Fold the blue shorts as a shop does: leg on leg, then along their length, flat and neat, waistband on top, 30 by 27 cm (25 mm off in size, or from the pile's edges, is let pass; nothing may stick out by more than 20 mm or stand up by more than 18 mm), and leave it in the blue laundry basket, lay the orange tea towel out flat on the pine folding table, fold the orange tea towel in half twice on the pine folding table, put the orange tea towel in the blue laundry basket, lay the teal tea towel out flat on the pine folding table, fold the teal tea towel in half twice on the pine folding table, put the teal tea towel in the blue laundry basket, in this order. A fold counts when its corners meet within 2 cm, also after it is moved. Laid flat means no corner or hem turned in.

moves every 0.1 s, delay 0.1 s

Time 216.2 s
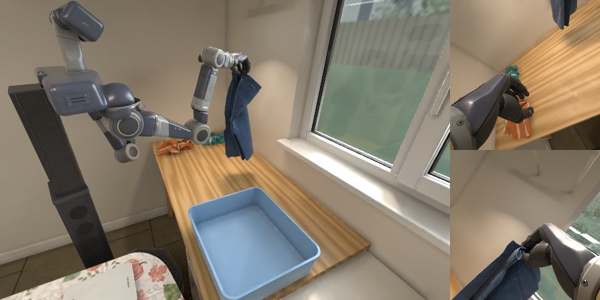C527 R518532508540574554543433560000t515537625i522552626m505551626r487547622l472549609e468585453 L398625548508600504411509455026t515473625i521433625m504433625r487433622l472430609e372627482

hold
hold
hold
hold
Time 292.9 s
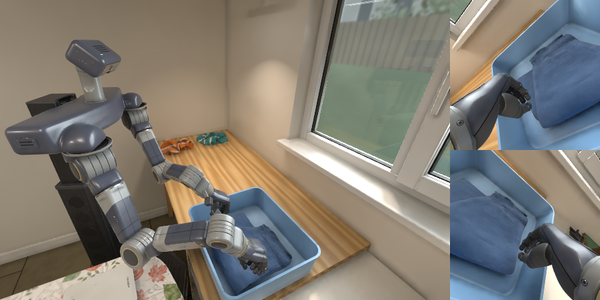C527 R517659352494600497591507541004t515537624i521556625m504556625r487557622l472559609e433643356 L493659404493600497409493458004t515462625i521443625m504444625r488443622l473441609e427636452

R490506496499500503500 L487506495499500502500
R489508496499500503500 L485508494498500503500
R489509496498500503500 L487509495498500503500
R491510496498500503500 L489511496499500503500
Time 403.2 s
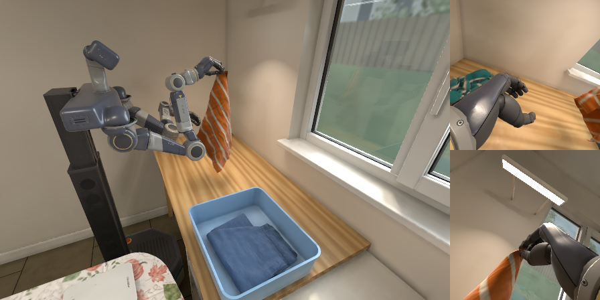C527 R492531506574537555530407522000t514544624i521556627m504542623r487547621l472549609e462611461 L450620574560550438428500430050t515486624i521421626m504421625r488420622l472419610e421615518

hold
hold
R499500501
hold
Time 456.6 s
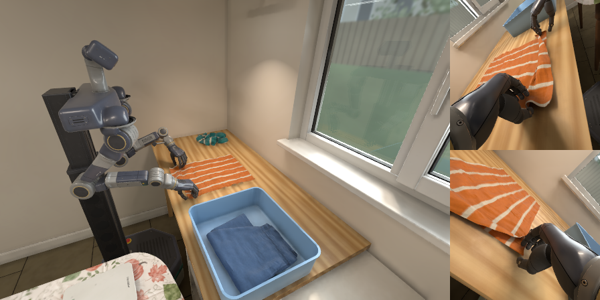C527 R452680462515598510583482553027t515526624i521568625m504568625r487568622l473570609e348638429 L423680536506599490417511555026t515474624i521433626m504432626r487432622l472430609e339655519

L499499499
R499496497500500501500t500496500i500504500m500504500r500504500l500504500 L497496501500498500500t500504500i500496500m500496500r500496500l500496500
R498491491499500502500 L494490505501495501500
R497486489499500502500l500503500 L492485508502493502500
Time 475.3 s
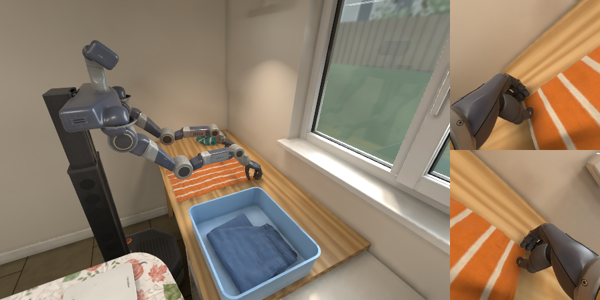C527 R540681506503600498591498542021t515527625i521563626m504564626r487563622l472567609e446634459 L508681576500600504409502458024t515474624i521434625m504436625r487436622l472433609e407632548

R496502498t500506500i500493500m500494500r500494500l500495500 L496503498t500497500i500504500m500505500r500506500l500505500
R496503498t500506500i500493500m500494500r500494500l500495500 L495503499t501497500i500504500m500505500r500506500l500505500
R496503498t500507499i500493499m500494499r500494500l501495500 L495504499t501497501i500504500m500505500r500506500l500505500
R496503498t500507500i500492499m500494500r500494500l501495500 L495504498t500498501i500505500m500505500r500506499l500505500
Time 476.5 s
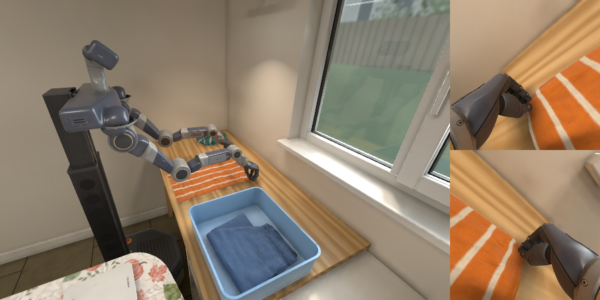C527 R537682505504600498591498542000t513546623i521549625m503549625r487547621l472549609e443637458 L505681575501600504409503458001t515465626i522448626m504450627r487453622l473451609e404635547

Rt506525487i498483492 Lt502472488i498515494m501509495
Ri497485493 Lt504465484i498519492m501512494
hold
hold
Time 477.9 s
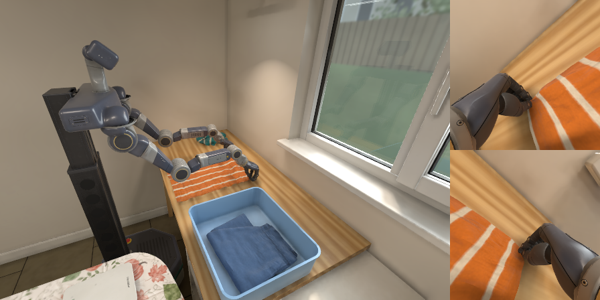C527 R537681505503600498591498542000t512548622i521548625m503549625r487547621l472548609e443637458 L505681575500600504409502458000t517460625i523448626m503454625r487453622l473451609e404635547

R498493499 L497497499
R498492499 L498495499
R499493500 L498494499
R499496500 L499495500
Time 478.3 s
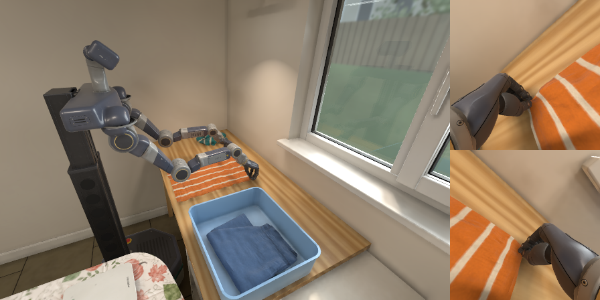C527 R537679505503600498591498542000t512548622i521548625m503549625r487547621l472548609e443637458 L505679575500600504409502458000t517459624i523448626m503455624r487453622l473451609e404636547

R499498499 L499498500
Rt504505498i499496498m501498498r500503500l500502500
Ri499497498l500504500
Rt504509497i499494497m501497498
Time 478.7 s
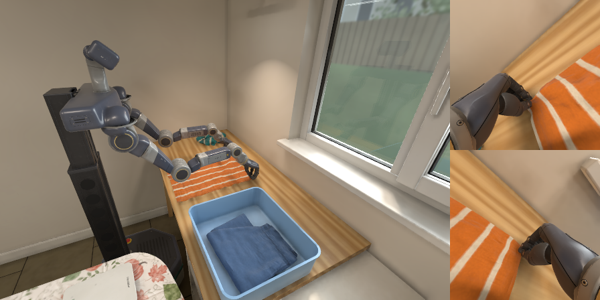C527 R537679505503600498591498542000t513546623i521550625m503550625r487549621l472550609e443637458 L505679575500600504409502458000t517459624i523448626m503455624r487453622l473451609e404636547

Rt503512495i500492497
Rt502504498i500495498m500498499
R498499499t501498500i500498500m499500500 L498498499
Rt501497500i500499500
Ri500499500
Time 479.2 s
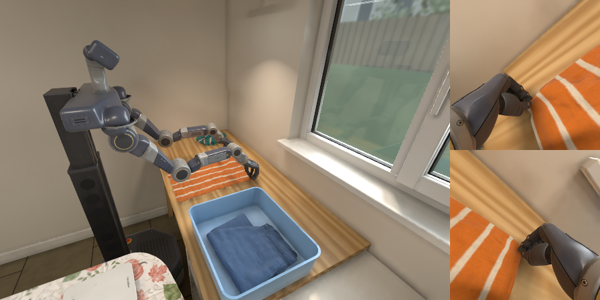C527 R537679505503600498591498542000t513546622i522551626m503551625r487550621l472552609e443637457 L505679575500600504409502458000t517459624i523448626m503455624r487453622l473451609e404636547

R499499500
hold
Rt501498500i500501500m500502500r500502501l500502500
R498499500t500490501i501508501m500508501r500509501l499506500
R498499501501500500500t500482501i502516501m500513501r500512500l500513500
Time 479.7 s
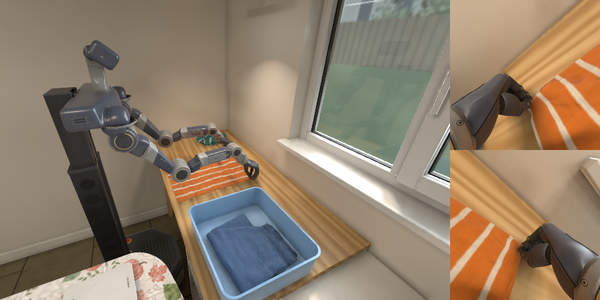C527 R537678505503600498591498542000t513542622i522550625m503553625r487553622l472554609e443637458 L505679575500600504409502458000t517459624i523448626m503455624r487453622l473451609e404636547

R498500501t501482501i502520502m500511500r500516500l500514500
R498500500502500500500i500514500m501512500r500510500l500509500
R498500500i498507499m501507500r500507500l501507500
R498499500501500500500
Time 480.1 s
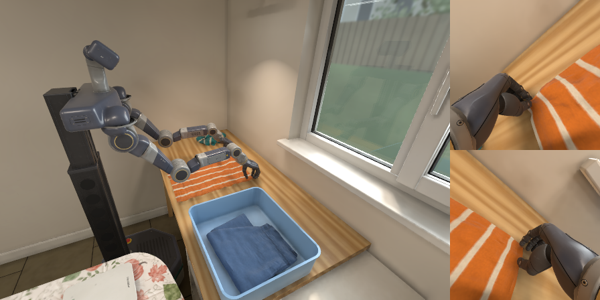C527 R536679505503600500591497542028t513525623i524568627m503566626r487567622l472567609e443637457 L505679575500600504409502458000t517459624i523448626m503455624r487453622l473451609e404636547

R497499501501500500500t501500501
R498500500501500500500i499500499
R499499500
Rt501501500i499499499m500500499
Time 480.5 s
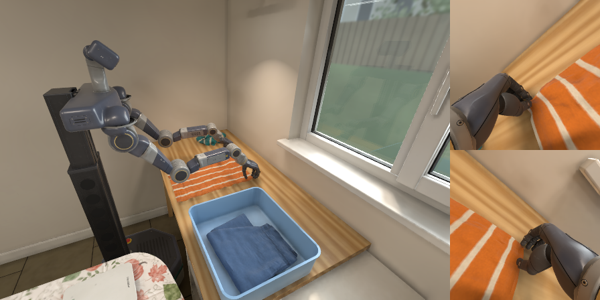C527 R536679506503600501591497542030t514524624i522569626m504569626r487569622l473571609e442638457 L505679575500600504409502458000t517459624i523448626m503455624r487453622l473451609e404636547

R499499500
hold
R499503499
R499510499
R499512500
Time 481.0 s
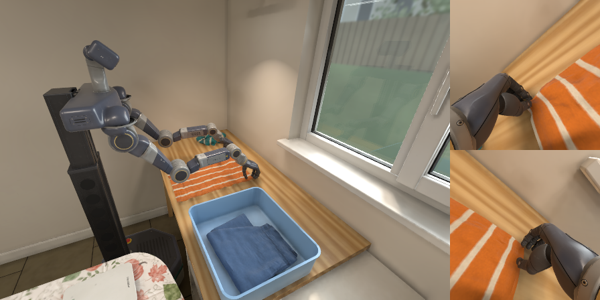C527 R536681506503600501591497542029t515525624i521568625m504569625r487569622l473571609e442638457 L505679575500600504409502458000t517459624i523448626m503455624r487453622l473451609e404636547

R499507500
R498507499r500497500l500498500
R498506499t501505499i500498500m501499500r500495500l500495500
Rt501508499i500497500
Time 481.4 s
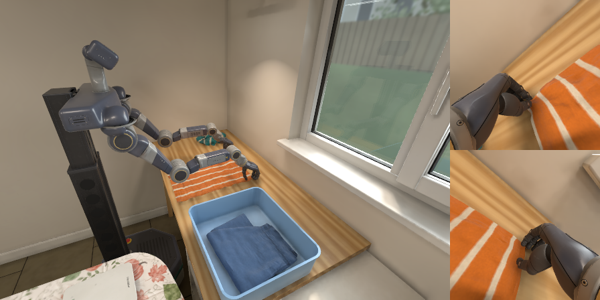C527 R536681506503600501591496542028t514525624i521568625m504569625r487567622l473569609e442638457 L504678575500600504409502458000t517459624i523448626m503455624r487453622l473451609e404636547

R499505499m500498500
Rr500498500
Rt501503500i500498500r500498500l500498500
Rt501500500i500499500m500499500r500498500
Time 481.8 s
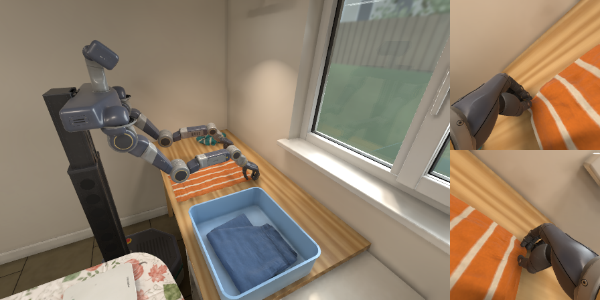C527 R536682506503600501591497542020t515531623i521565625m504567625r487563622l473565609e442638457 L504679575500600504409502458000t517459624i523448626m503455624r487453622l473451609e404636547

R498503499t500499501r500498500l500498500
Rl500498500
Rt500498501i500501500
Rm500499500r500499500
R498504499l500499500
Rr500499500
Rt501504499i500496499m500498499
Rt502514496i500491498m500495499
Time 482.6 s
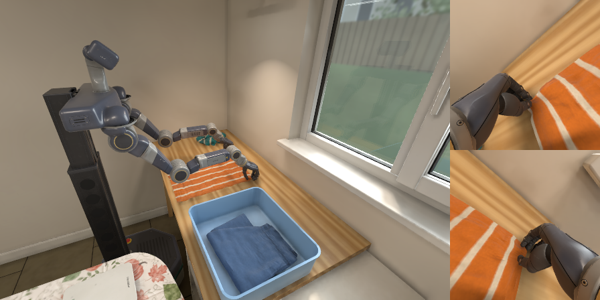C527 R536682506503600501591496542019t515531623i521565625m504565625r487560622l472562609e442638457 L504679575500600504409502458000t517459624i523448626m503455624r487453622l473451609e404636547

Rt503524491i500487496m500493498
Rt503523491i499488496m500493498r500499500
R499503500i499491497m500495499r500498500l500498500
R498503499t501515494i499490497m500496499r500497500
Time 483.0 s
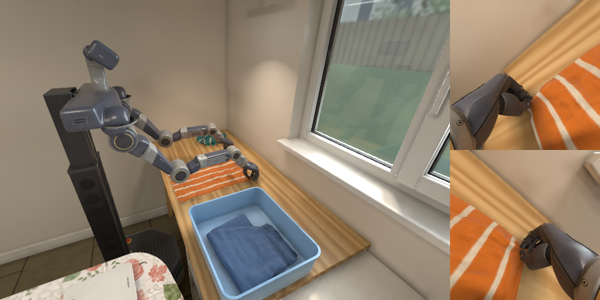C527 R536682506503600502591496542000t516544620i520558623m504559623r487560622l472562609e442638457 L505679575500600504409502458000t517459624i523448626m503455624r487453622l473451609e404636547

Rt502515493m501496499l500497500
R498504499t502516493i500488496m501495499r500497500l500497500
hold
R498505499t502517492
Ri500487496m500495498r500498500l500499500
hold
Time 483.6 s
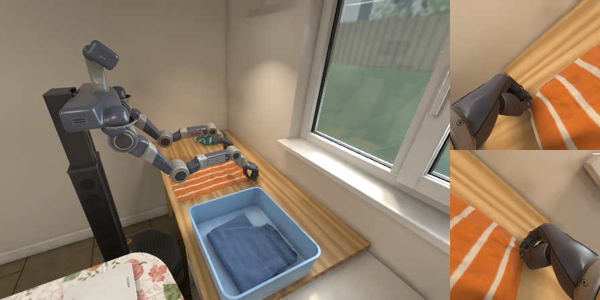C527 R536682506504600502591495542000t517544621i521557624m504557624r487555622l472557609e442638457 L504679575500600504409502458000t517459624i523448626m503455624r487453622l473451609e404636547

Rt502518492m500494498l500499500
Ri499487495l500499500
R497505499t501519491r500499500l500498500
Ri498486495m500494498
Rt501519491
hold
Rt502520491r500499500
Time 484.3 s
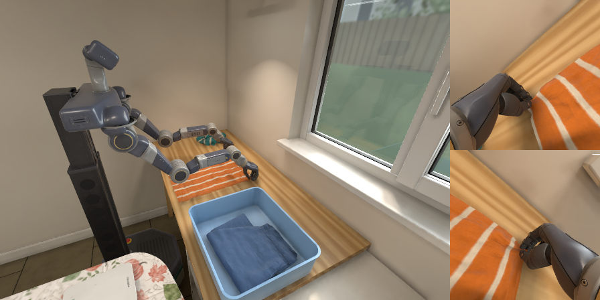C527 R536682506504600502591495542000t516544621i520557625m504556624r487553622l472555609e442638457 L504679575500600504409502458000t517459624i523448626m503455624r487453622l473451609e404636547

hold
Ri500485494l500499500
R498505499t502521490m501494497r500499500
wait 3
R498498498 L499498500
R498490498 L498495499
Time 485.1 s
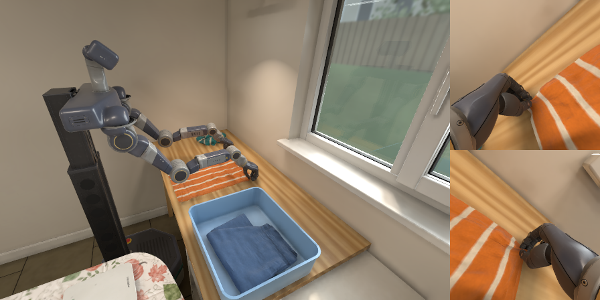C527 R536681506503600502591496542000t517544622i521558625m504556624r487552622l472554609e442638457 L504678575500600504409502458000t517459624i523448626m503455624r487453622l473451609e404636547

R499484498i499484494 L496493499
R498481498 L495491498
R497482497499500501500m500494498 L495489497
R496483496 L494488497499500500500
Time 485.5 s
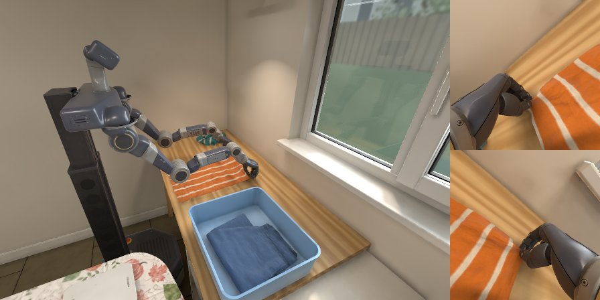C527 R535675505502600501591497542000t516544622i520558625m504555624r487552622l472554609e443638457 L503675574500600504409502458000t517459624i523448626m503455624r487453622l473451609e403637547

R495483496499500501500t502521490l500499500 L494487497
R493484496499500501500r500499500 L494485497499500501500
R492484495499500501500i500483493m500494497 L493483496499500501500
R492486495499500501500t502522489 L493482496
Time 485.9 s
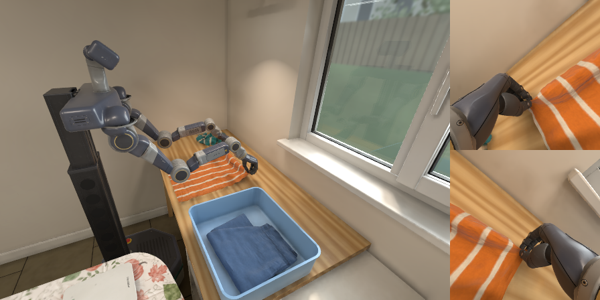C527 R533668503501600499591499542000t517544622i521558625m504554624r487551622l472553609e442638457 L501668573500600502409501458000t517459624i523448626m503455624r487453622l473451609e402637547

R495491497 L494489498
R497496499499500500500 L497496499
hold
Rl501499500
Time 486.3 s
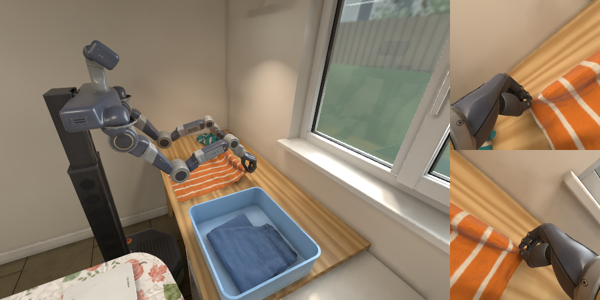C527 R532665503501600498591500542000t517545622i523557625m504552623r487551622l472553609e442638457 L499666572499600502409500458000t517459624i523448626m503455624r487453622l473451609e402637546

hold
R499498499 L499498499
R495491497 L495491498
R491484494501500499500 L490484495500500499500
R487480492 L486480493
